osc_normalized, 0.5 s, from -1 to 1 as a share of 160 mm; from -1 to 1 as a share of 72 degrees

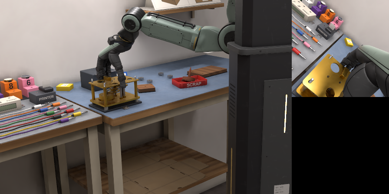R 341 431 95, 0 -1 -100, 82 57 0, 105, tips 20 -6 149, 27 119 150, 5 117 150, -16 115 145. Base. Camera -1268 537 510, 95 -14 -29, -15 -99 -4

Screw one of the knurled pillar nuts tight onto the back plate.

[-0.005, 0.000, 0.165, 0.000, 0.000, 0.000, -1.00, 0.000, -0.051, -0.016, 0.000, 0.043, -0.007, 0.000, 0.048, 0.000, 0.000, 0.062, 0.000, 0.000, 0.000, 0.000]
